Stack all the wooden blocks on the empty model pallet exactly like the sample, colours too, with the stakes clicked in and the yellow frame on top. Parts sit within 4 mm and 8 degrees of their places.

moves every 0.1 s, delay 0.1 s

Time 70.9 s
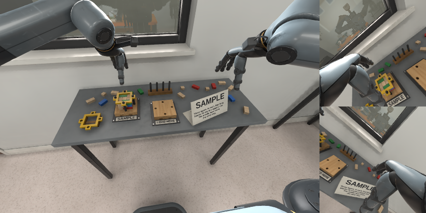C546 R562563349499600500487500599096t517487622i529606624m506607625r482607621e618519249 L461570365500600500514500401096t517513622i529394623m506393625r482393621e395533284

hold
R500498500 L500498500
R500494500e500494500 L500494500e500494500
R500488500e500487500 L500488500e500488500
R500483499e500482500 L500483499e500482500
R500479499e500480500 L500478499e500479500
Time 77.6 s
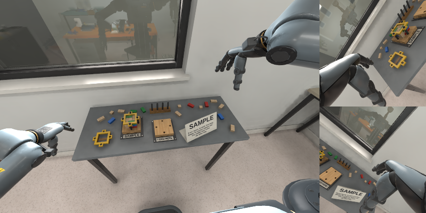C546 R562563349499600500487500599096t517487622i529606623m506607625r482607621e618519249 L388630320482598504495503400096t517513622i529394623m506393625r482393621e382584205

L501501495498489488500e502501496
L501501496499492491500e501500497
L500501497499495494500
hold
L500499500500499500500
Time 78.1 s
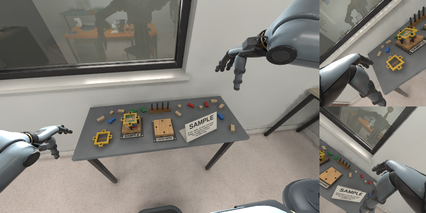C546 R562563349499600500487500599096t517487622i529606623m506607625r482607621e618519249 L388631317500600500512500401096t517513622i529394623m506393625r482393621e383584203

hold
hold
hold
B502500495
B508500482
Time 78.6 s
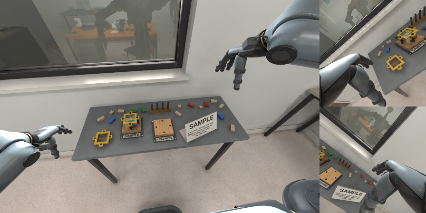C546 R562563349499600500487500599096t517487622i529606623m506607625r482607621e618519249 L389631317500600500513500401096t517513622i529394623m506393625r482393621e383584203

L500500502 B516499464
R502501503 B523499448
R503502504 L502501505 B528498438
B530498434
B530498434
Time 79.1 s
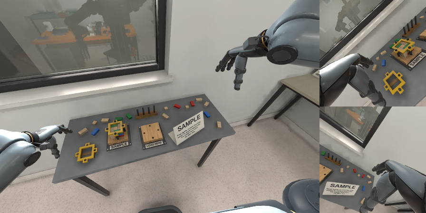C546 R562563349499600500487500599096t517487622i529606623m506607625r482607621e618519249 L389631318500600500513500401096t517513622i529394623m506393625r482393621e383584204

B527498441
B522499452
B516499466
R499499498 L499499498 B509500483
R498499498 L498499496 B505500501
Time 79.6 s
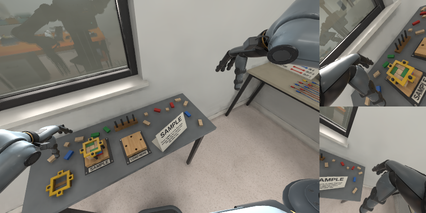C546 R562563348499600500487500599096t517487622i529606623m506607625r482607621e618518248 L389631317500600500513500401096t517513622i529394623m506393625r482393621e382584202

B508500519
B514500536
R497501503 B521501551
R497502506 L498503504 B527501562
L498502503 B530502568
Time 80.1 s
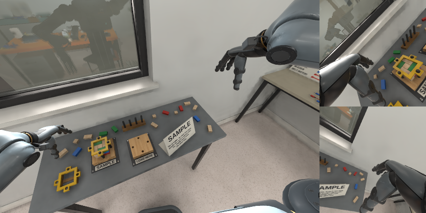C546 R561563349499600500487499599096t517487622i529606623m506607625r482607621e618519246 L388630317500600500513500401096t517513622i529394623m506393625r482393621e382584206

R498500502 B530502568
B527502564
B523501551
B517501538
L502499499 B510500522
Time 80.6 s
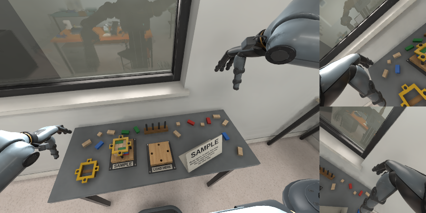C546 R562563349499600500487500599096t517487622i529606623m506607625r482607621e619519247 L388631317500600500513500401096t517513622i529394623m506393625r482393621e383584203

R503500498
R503499496 L502498499
hold
hold
hold
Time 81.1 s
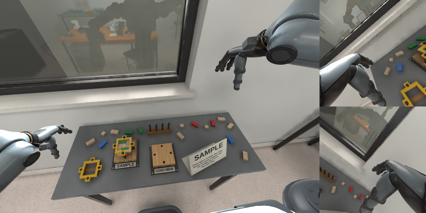C546 R562563349499600500487500599096t517487622i529606623m506607625r482607621e618519250 L388630317500600500513500401096t517513622i529394623m506393625r482393621e382584204

hold
hold
hold
hold
hold
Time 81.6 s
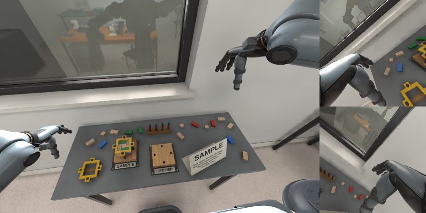C546 R562563349499600500487500599096t517487622i529606623m506607625r482607621e618519249 L389631317500600500513500401096t517513622i529394623m506393625r482393621e382584204

Rm500499500
Rm500488501r501494501
Rm500457489r503467498
Ri500499500m500442465r505439475
Rm500456456r504445454
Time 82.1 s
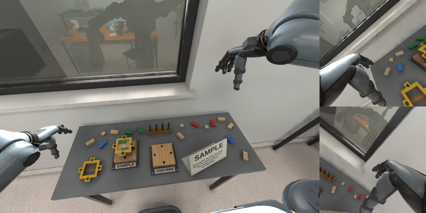C546 R562563349499600500487500599087t517487622i529606624m506576620r484584621e618519249 L389631317500600500513500401096t517513622i529394623m506393625r482393621e383584203

Rm500480466r502470451
Rr500492473
Rm500498493
Rm500500495r500500495
Rm500500497r500501496
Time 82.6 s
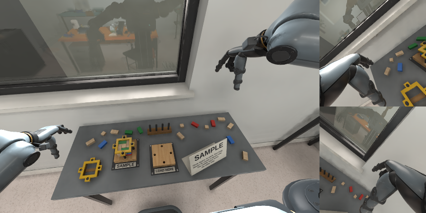C546 R562563349499600500487500599071t517487622i529605624m506544577r487539570e618519249 L389631317500600500513500401096t517513622i529394623m506393625r482393621e383584203

Lm500512501r501506501
Lm500543489r503532498
Li500501500m500558465r505561475
Lm500544456r504555454
Lm500520466r502531450
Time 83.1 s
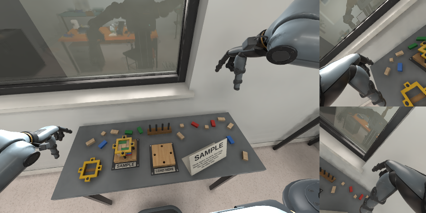C546 R562563349499600500487500599071t517487622i529605624m506544575r487540567e618519249 L389631317500600500513500401076t517513622i529395624m506446602r486443608e383584203

hold
Lm500502493
Lm500501495r500500497
R501501501t500505501i499490501 L501500502500501500500t500495501i499510501m500500497
R504503504t500510502i499485502 L503501505500502500500t500490502i499515502
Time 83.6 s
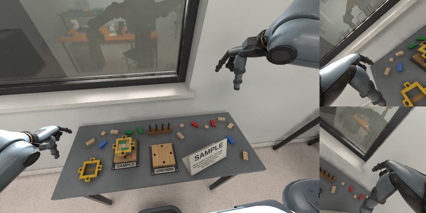C546 R562563349499600500487500599071t517487622i529604624m506544575r487540567e618519249 L389631317500600500513500401070t517513622i529396624m506456575r487460567e383584203

R509508509t500510501i499485501 L506502511500503500500t500490501i499515501
R515515514t500512500i500494500 L511505520500505500500t500488500i499513500
R521525515t500512500i500496500 L516508530500507500500t500488500i499511500
R528536513t500506500i500496500 L521512539500508500500t500487500i499511500
R530543507t500504500 L524516543500508500500t500487500i500505500
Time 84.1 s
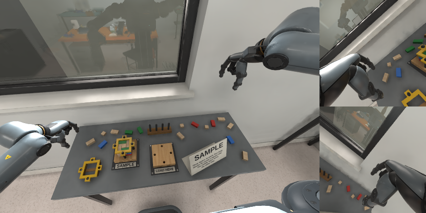C546 R569572354499600500487500599045t517505623i527588625m506544575r487540567e619520251 L394634328500600500504500400041t517495623i527418625m506456575r487460567e381586213

R528548498t500513500i499487499m500500498r500500498 L526520545501508500500t500495500i500501500
R524551490t500503500i500498500m500500499r500499500 L525526543501508500500t500493500i499509499m500500499r500500499
R519553484500500499500t500499500i500502500m500500501r500500501 L523531540501507500500t500502500i500502500m500500499
R515552482m500500501r500500501 L519534534501506500500t500498500m500501500
R512553482i500503500 L515537525501505500500t499498500m500500501
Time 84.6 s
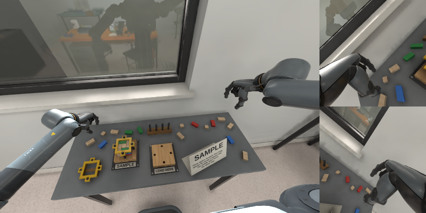C546 R583599351500600500487500599038t517509624i527583625m506544575r487540567e617517248 L407648351500600499490499401028t517486624i526426625m506456574r487460566e385595238

R508551483 L510535516501504500500t500497500r500500501
R505547486 L506530509501503500500
R503540490 L503522504
R502532494 L501514501501501500500
R501523497 L500507501
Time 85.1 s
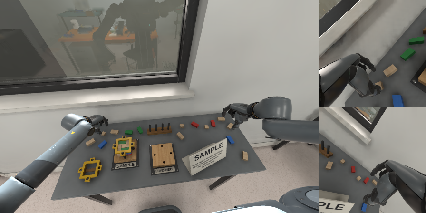C546 R586625344500600500487500599040t517508624i527585625m506544575r487540567e620524252 L411663357500600500484500401027t517484624i526424625m506456575r487460567e392602247

R500515499 L500504500
R500508500
R501503500
hold
L500500500
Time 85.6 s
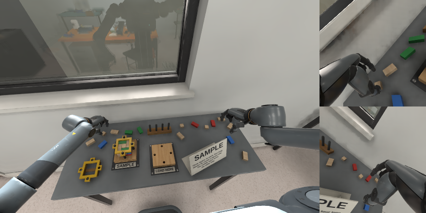C546 R586631344500600500487500599040t517508624i527585625m506544575r487540567e622528254 L411665358500600500483500401027t517484624i526424625m506456575r487460567e393602247

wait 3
L498501499
L496503499500499500500
L495504499
L496503499
L496503499500499500500
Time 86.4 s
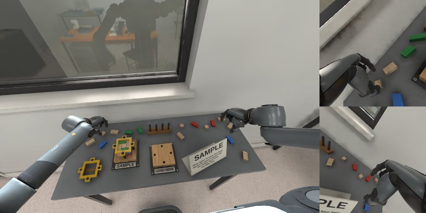C546 R586631344500600500487500599040t517508624i527585625m506544575r487540567e622528254 L409666357500600500484500401027t517484624i526424625m506456575r487460567e393603247

L496504500
L496505500
L496505499500499500500
L497504499
L497504499
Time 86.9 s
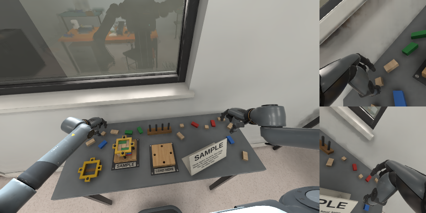C546 R586631344500600500487500599040t517508624i527585625m506544575r487540567e622528254 L407668357500600500486500401027t517484624i526424625m506456575r487460567e393603246

L498505499
L498506499500499500500
L498505500
L499505500
L500505500
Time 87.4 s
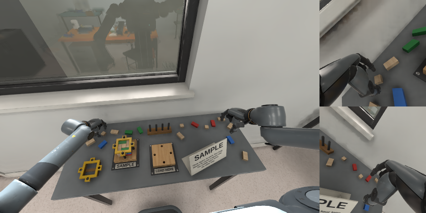C546 R586631344500600500487500599040t517508624i527585625m506544575r487540567e622528254 L406671357500600500487500401027t517484624i526424625m506456575r487460567e393604246

L500505500
L500505500
L500505500
L500505500
L500505500
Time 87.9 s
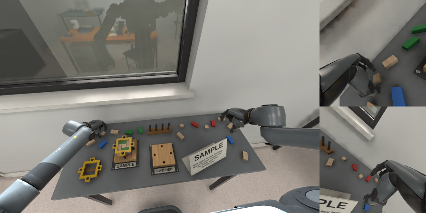C546 R586631344500600500487500599040t517508624i527585625m506544575r487540567e622528254 L406674357500600500487500401027t517484624i526424625m506456575r487460567e394604247

L500505500
L500505500
L500504500
L500504500
L500505500
